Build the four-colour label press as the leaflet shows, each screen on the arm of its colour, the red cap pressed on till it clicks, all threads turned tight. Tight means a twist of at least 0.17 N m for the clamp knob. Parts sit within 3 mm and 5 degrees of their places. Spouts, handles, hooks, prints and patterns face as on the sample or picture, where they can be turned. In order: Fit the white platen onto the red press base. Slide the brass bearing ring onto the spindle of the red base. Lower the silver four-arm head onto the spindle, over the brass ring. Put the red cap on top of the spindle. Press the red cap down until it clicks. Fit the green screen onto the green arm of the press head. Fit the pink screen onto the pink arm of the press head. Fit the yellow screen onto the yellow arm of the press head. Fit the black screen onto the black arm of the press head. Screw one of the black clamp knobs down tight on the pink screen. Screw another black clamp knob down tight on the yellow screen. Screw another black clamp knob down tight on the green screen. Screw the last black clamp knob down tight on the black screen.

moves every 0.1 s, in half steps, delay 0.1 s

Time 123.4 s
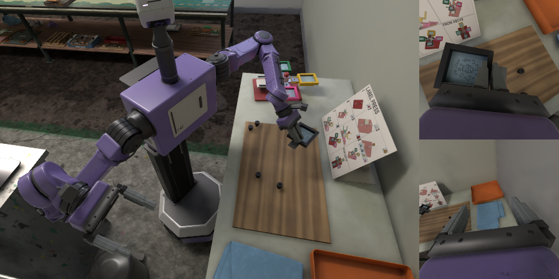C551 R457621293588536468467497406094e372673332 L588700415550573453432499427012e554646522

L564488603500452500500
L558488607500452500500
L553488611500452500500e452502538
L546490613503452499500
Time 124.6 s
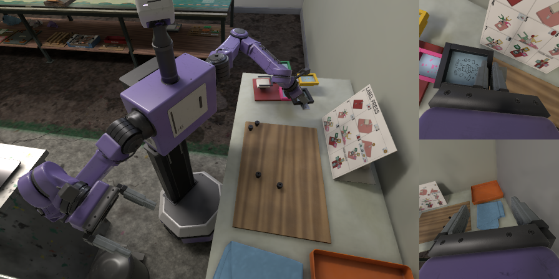C551 R457621293588536468467497406094e372673332 L607696472567574507512499401012e528650540

L486500612503452499500e454494515
L479502609500452500500e455488511
L475502608500450500500
L470504604500450500500
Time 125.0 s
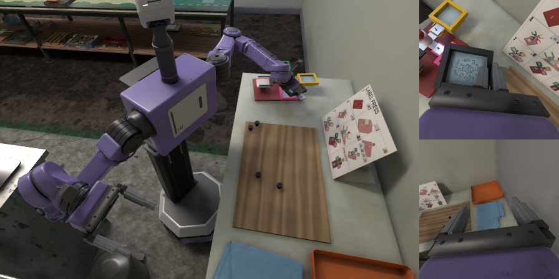C551 R457621293588536468467497406094e372673332 L604696492563573526540499408012e519649543

L469506601502452501500
L468508599502452501500
L466508598502452501500
L464510596502452501500
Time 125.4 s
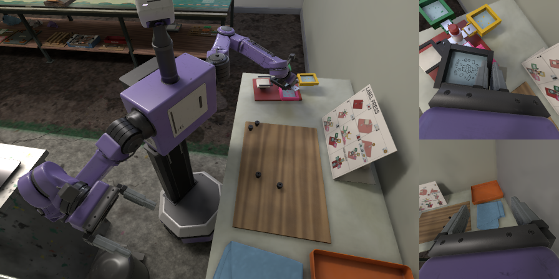C551 R457621293588536468467497406094e372673333 L598697509552573543564499424012e511648545

L463512593502452501500
L464514591500452500500
L465516589500452500500
L465518589500452500500
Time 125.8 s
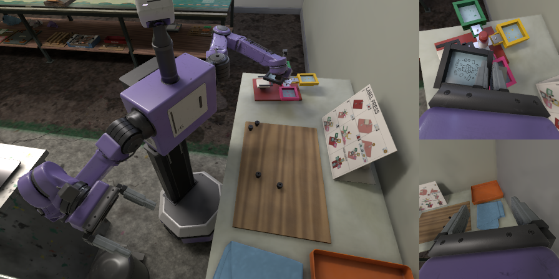C551 R457621293588536468467497406094e372673333 L592699526538573557584499445012e506647545

L467522588502454501500
L469528589502454501500
L470534587499454502500e500496500
L475540578500458500500e504502500
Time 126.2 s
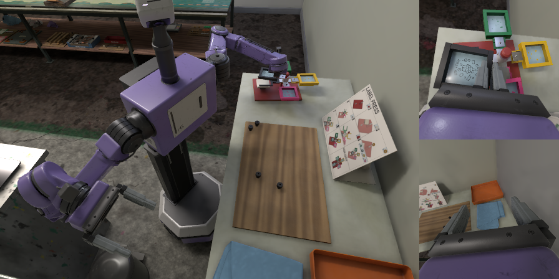C551 R457621293588536468467497406094e372673333 L586704542520573565596499471012e503648545

L479544567500464500500
L486546548500474500500
L491544531500484500500
L495530513
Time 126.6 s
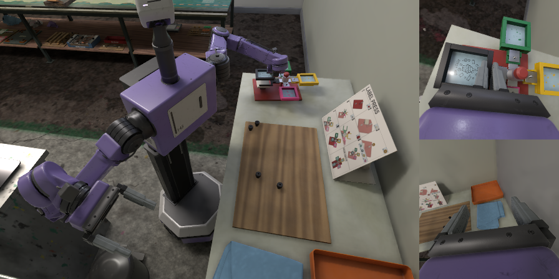C551 R457621293588536468467497406094e372673332 L583712553506574567600499492012e504649545

hold
hold
hold
L498504499
L500508500
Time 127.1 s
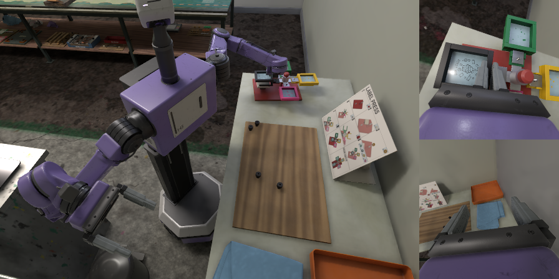C551 R457621293588536468467497406094e372673332 L582714554505573568600499494012e504650545

L500512500
L501512498
L499514497
L501514498
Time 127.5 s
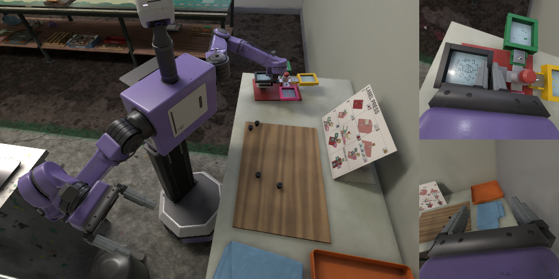C551 R457621293588536468467497406094e372673332 L582716554505573568600499494012e505651545

L500516500
L500514500
L500514500
L498512499
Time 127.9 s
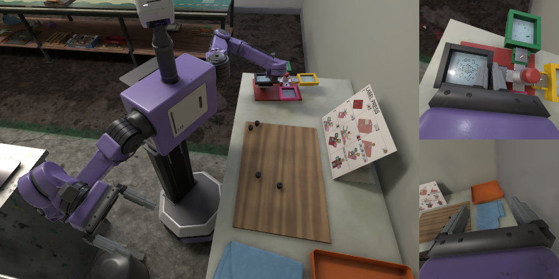C551 R457621293588536468467497406094e372673332 L582719554505573568600499493012e505652545

hold
hold
hold
L500502500500500500515
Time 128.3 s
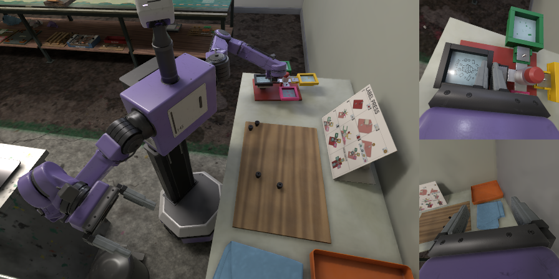C551 R457621293588536468467497406094e372673332 L582720554505573568600500493012e506652545

hold
hold
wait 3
L500474500
L499452491498500499500
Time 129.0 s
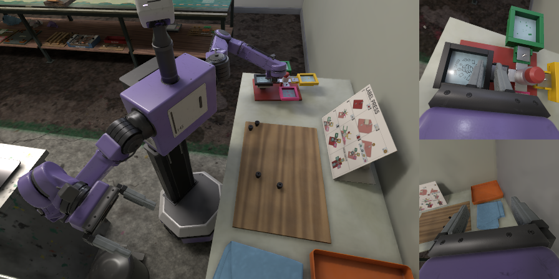C551 R457621293588536468467497406094e372673332 L582721554505573568600500493027e506653545

L495450456494500500500
L492468414489504502500
L489488381486506503500
L489498368484506503500
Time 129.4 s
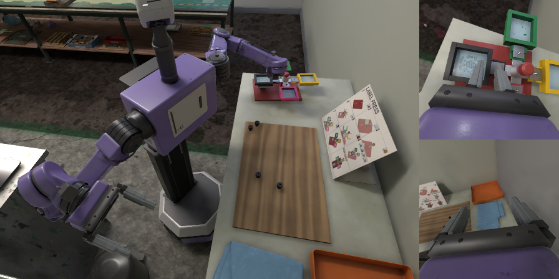C551 R457621293588536468467497406094e372673332 L581714547505576565600499493027e505650545

L486506365484504503500
L487508363484504503512
L485510362482506502500
L485510362482506502500
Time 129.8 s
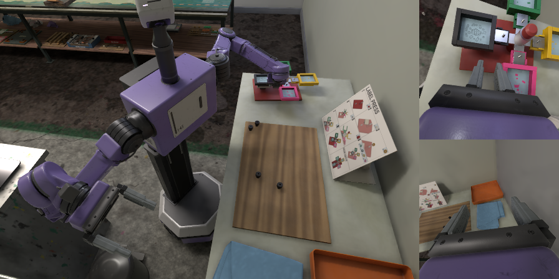C551 R457621293588536468467497406094e372673332 L579714524506581558599500489029e513650544

L485512362482506502500
L485512362482506504500
L487514363482506504500
L485514362483506505500
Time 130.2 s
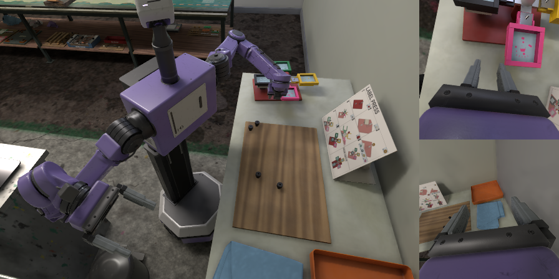C551 R457621293588536468467497406094e372673332 L577716500508587549599499486039e526653541

L487512363484506503500
L487512363482506502500
L487512363482506504500
L485514362482506504500
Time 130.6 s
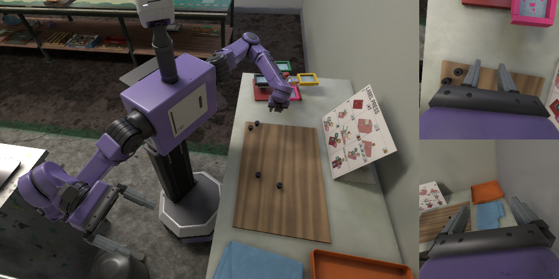C551 R457621293588536468467497406094e372673332 L575718476508591541598500482039e543652532

L485514362482506504500
L485514362482504504500e584450395
L487514363481504506500e570466392
L486516360481506506500
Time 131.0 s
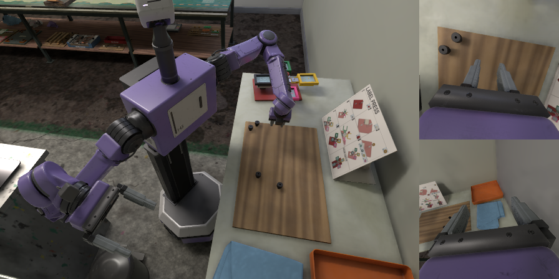C551 R457621293588536468467497406094e372673332 L572720452507595531598500478039e560642515

L484516360481506506500
L484516360481506506500
L484516360482506504500
L486516360482506504500
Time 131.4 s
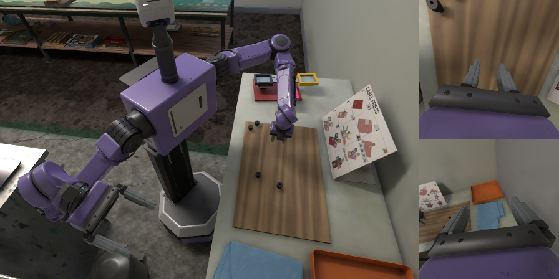C551 R457621293588536468467497406094e372673333 L570723428505597522597501475039e570639495

L485516362482506504500
L486516365481504506500
L486516371481504506500
L487516380483504505500
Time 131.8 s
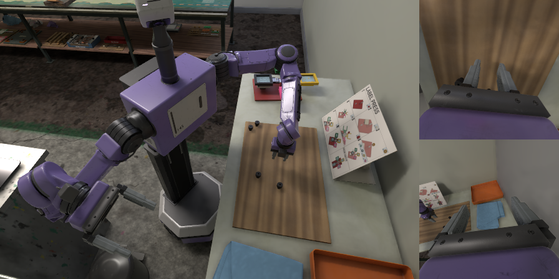C551 R457621293588536468467497406094e372673333 L567726405503599512596501472039e573641476

L488514395486504503500
L491512409489504502500
L493512427489504502500
L496512443
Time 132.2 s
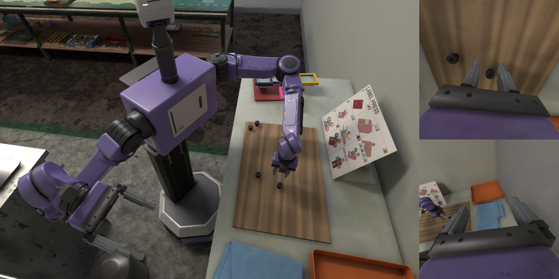C551 R457621293588536468467497406094e372673333 L565728386500600504595501469039e573645462

L498508465493502502500
L500504483
hold
hold
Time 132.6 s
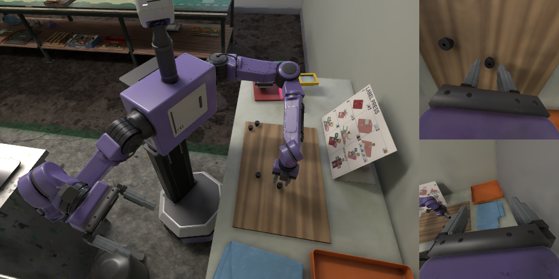C551 R457621293588536468467497406094e372673333 L564730378499600500595501468039e572647457

hold
L501526498501500498500
L501548498
L501550498
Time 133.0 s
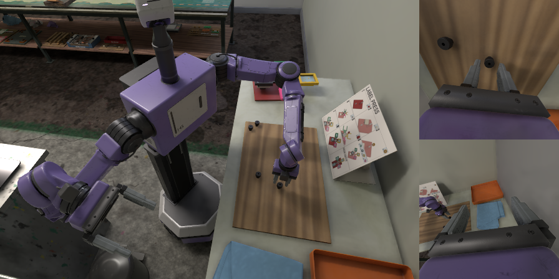C551 R457621293588536468467497406094e372673333 L564730378500600500595500468039e572648457

L501532498
L500514500
L499506502
hold
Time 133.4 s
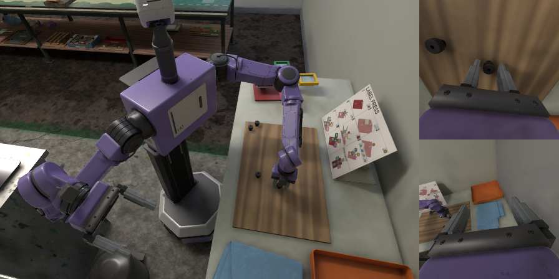C551 R457621293588536468467497406094e372673333 L564737377500600500595500468039e571651455

L500500500500500500461
hold
hold
hold
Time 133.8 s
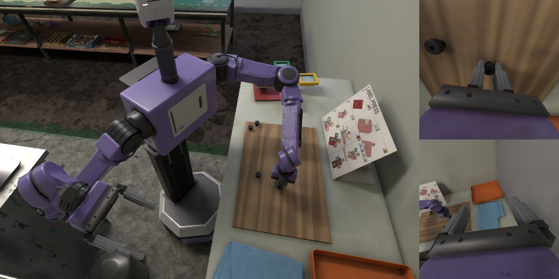C551 R457621293588536468467497406094e372673333 L564738377500600500595500468024e571651455

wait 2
L503476510
L506452524500498500500
L514436554500494500500
L520438584500492500500
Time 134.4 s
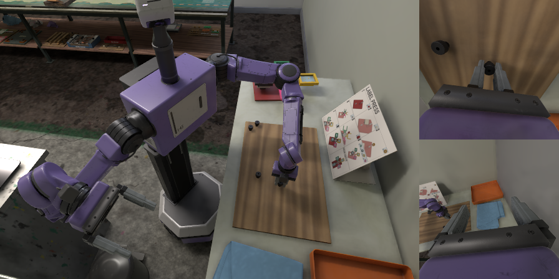C551 R457621293588536468467497406094e372673333 L565733380500600500595500468024e572649457

L527448610500490500500
L531456624500490500500
L531464629502490501500
L530470631502490501500
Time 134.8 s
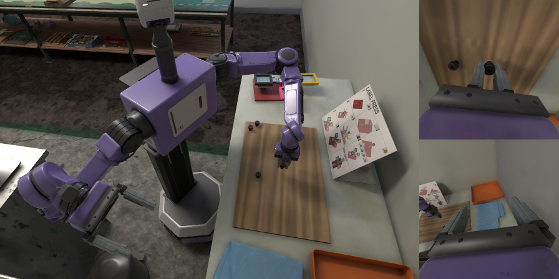C551 R457621293588536468467497406094e372673333 L570723398501600499596499474024e573643476

L530474631502490501500
L532476631502490501500
L532478631502490501500
L533480634502490501500
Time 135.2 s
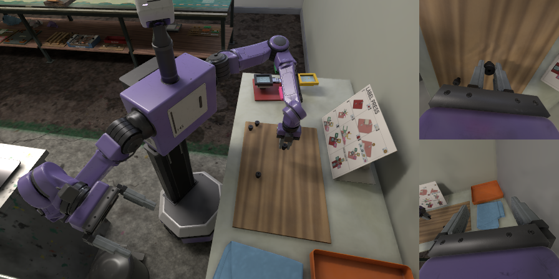C551 R457621293588536468467497406094e372673333 L575719421500600499598499479024e568642499

L533482634502488501500
L533484634502488501500
L532486633502488501500
L532488633503490499500
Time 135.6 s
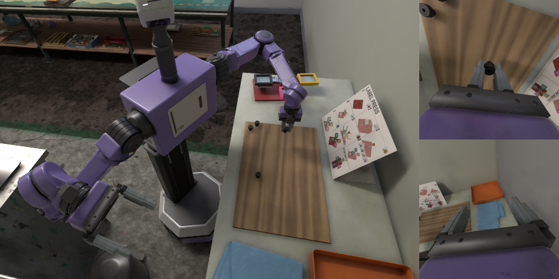C551 R457621293588536468467497406094e372673333 L581715444500600499599500486024e555645521

L533488634503490499500
L533488634503490499500e409520562
L535490637502488501500
L533492636502488501500
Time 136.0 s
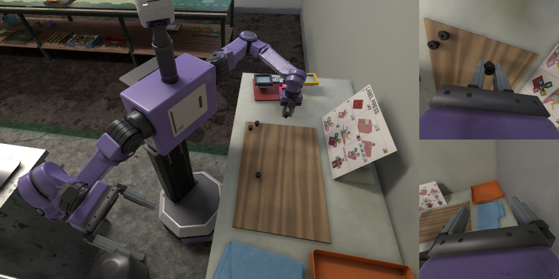C551 R457621293588536468467497406094e372673333 L586713467500600499600499492024e539651534

L535492637502488501500
L533492636502490501500
L535494637502490501500
L535496637503490499500
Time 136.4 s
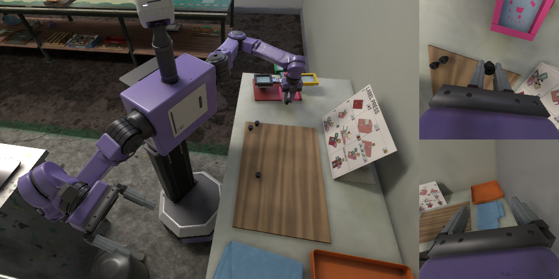C551 R457621293588536468467497406094e372673332 L592712491500600499600500499024e526653541

L533498636503488499500
L532500633503488499500
L530502626500490500500
L529506617500492500500e495490502
